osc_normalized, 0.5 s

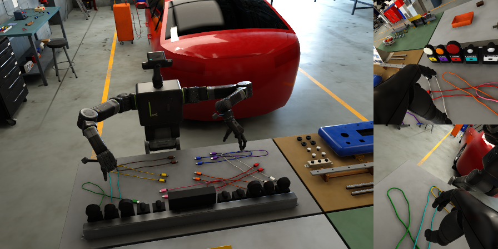R 458 -340 131, 0 -14 -99, -100 2 0, 50, tips 15 14 124, 24 79 125, 6 79 125, -10 41 66, -22 39 59. L 441 370 216, 8 -11 -99, -77 -64 0, 96, tips 15 12 123, 24 -105 124, 6 -106 125, -10 -40 66, -21 -39 60. Base. Camera 1666 -64 1191, -83 12 -55, 16 99 -3

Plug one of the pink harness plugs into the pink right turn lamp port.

[-0.042, 0.019, 0.005, 0.008, 0.004, -0.137, -0.05, 0.000, 0.000, 0.000, 0.000, 0.000, 0.000, 0.000, 0.000, 0.000, 0.000, 0.000, 0.000, 0.000, 0.000, 0.000, -0.002, -0.001, 0.001, 0.000, 0.000, 0.000, -1.00, 0.000, 0.000, 0.000, 0.000, 0.000, 0.000, 0.000, 0.000, 0.000, 0.000, 0.000, 0.000, 0.000, 0.000, 0.000, 0.000, 0.000, 0.000]
